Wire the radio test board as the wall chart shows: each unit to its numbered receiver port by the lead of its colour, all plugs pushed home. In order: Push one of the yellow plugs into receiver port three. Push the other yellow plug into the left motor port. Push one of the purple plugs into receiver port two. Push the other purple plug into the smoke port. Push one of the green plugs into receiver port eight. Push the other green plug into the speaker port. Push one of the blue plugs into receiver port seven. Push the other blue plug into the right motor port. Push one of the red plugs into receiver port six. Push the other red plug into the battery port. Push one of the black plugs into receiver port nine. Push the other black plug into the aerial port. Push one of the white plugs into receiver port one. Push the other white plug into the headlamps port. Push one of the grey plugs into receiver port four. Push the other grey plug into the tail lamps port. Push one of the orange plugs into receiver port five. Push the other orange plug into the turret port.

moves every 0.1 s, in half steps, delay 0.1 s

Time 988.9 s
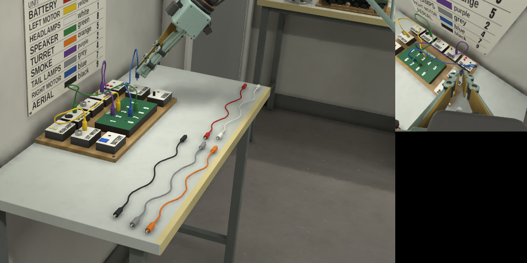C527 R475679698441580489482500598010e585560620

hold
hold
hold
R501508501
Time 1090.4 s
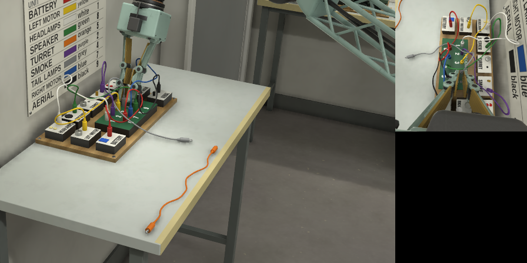C527 R466687667483592465409499542017e560585613

R501492501
R503472506499500499500
R507444507
R514420506503504497500
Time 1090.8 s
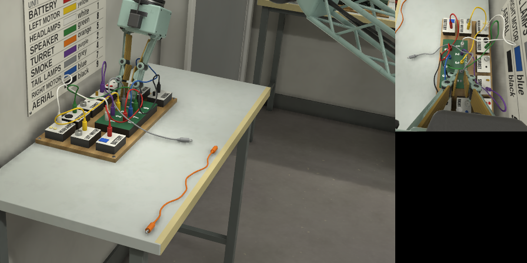C527 R466682668484592465409500542018e560584613

R521416500507512496500
R526436487510520493500
R527462479513524491500
R525470471516526488500
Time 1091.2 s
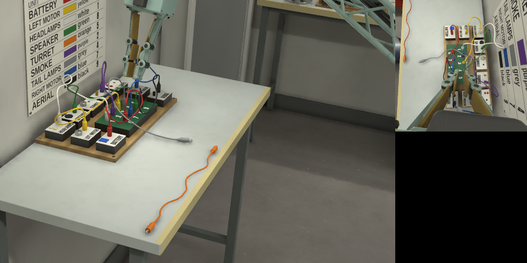C527 R471668666483595472416500554018e566563606

R531472466519532485504
R536482456522542480500
R539488445525548474500
R538494441524550470500
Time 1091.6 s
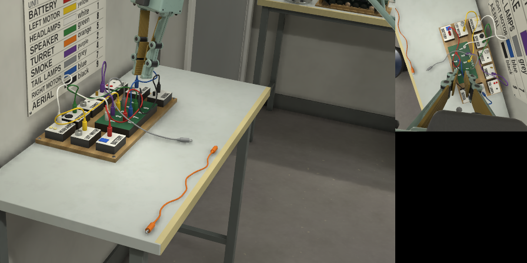C527 R479665657489599490435500576022e570540590

R540498442521550467500
R539508445519552464500
R540518442515554460500
R540530442511556458500
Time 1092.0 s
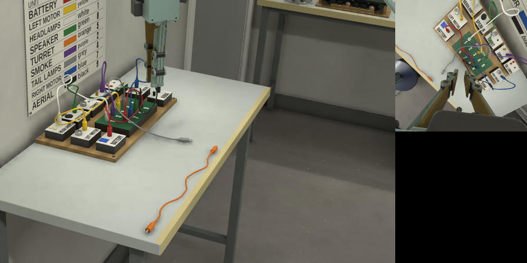C527 R487666645510599504469500595022e565534577

R541544444506552459500
R538558449502542466500
R530566462500528476500
R518562478498514486500
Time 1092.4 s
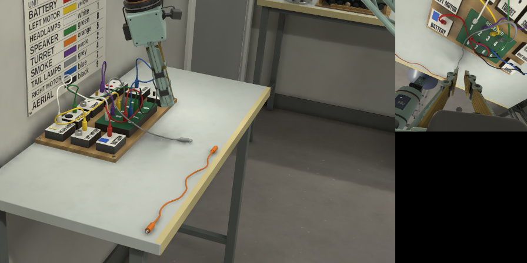C527 R495677634532595500500500600022e556543576

R508548490
R501530499
R500514500500500500500
hold
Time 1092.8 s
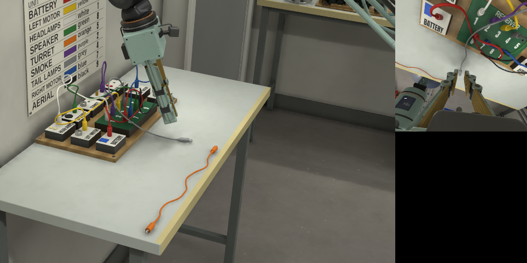C527 R496684633534594499502501600022e553547577

hold
hold
R507502499501500489500
R511506498501498477500
R516518497500498465500
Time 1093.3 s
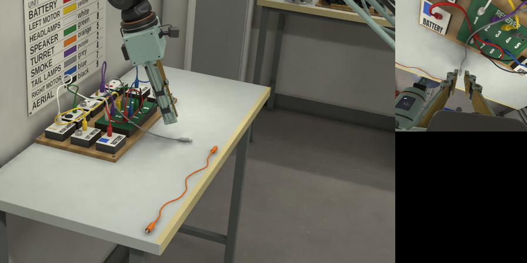C527 R497684633538592499502500600022e550551577

R523522498499498457500
R523534498499498452500
R523538495501496450500
R516544497502498458500
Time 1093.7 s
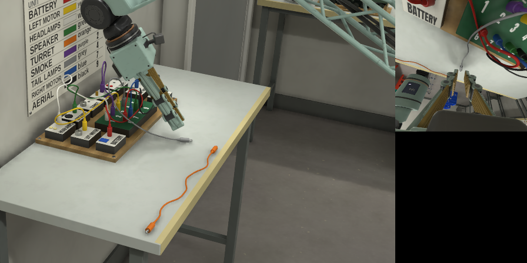C527 R501689633562578499500501600022e537574578

R511542498502498466500
R506534500501498477500
R501524499501498489477
R503512500
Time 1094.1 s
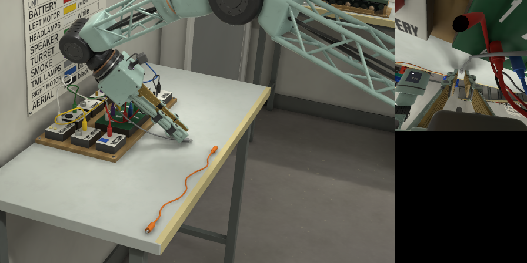C527 R503696632576566500499500600022e531590579

hold
hold
hold
hold
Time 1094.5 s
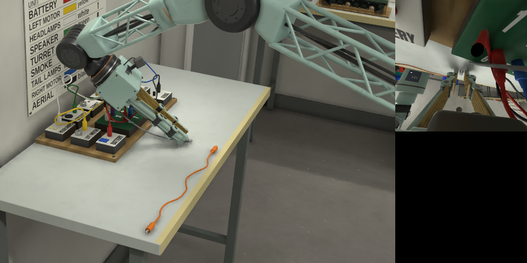C527 R503697632577564501499500600020e530592579

hold
hold
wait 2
R500482500
R500456500
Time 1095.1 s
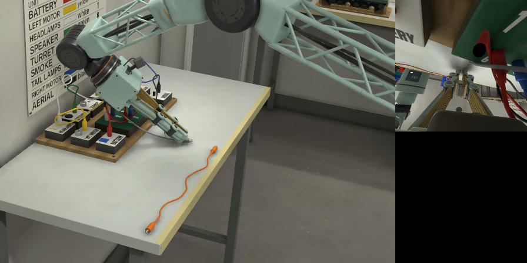C527 R503697632577564501499500600010e530591579

R500422500
R495404507500502506500
R480396529499500520500
R462402553500500535500
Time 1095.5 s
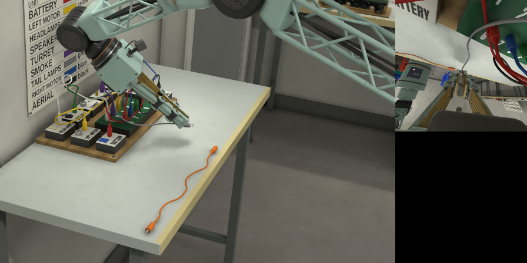C527 R502684633576565501499500600010e533582578

R448422574499498550500
R442446588499498558500
R437466595498496564500
R437478598498496566500
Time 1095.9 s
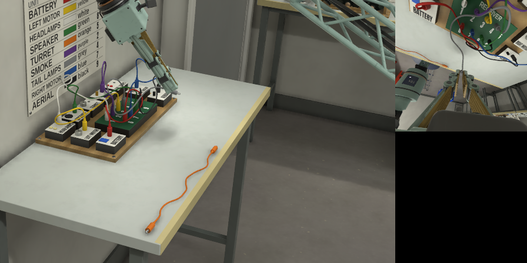C527 R491666649548587501498501600010e547564585

R437486598500496568500
R437490598499496571500
R439494599499496571500
R440496600499498571500
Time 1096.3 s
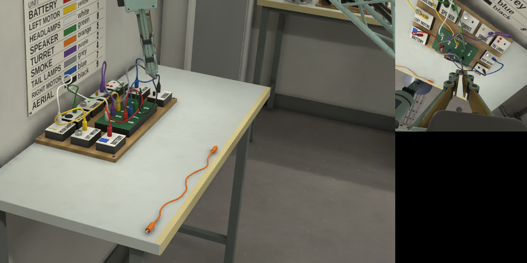C527 R478663669507600499494502600010e561555596

R441504599499498571500
R443510598498498569500
R447518594497498568500
R450528588497500565500
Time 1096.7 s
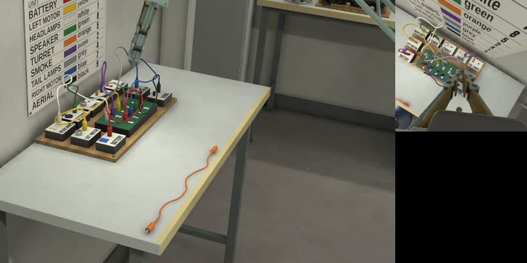C527 R468663686470595496491501600010e571555605

R460542575497500557500
R469554558499500550500
R481560536498502534500
R495556518501502518500
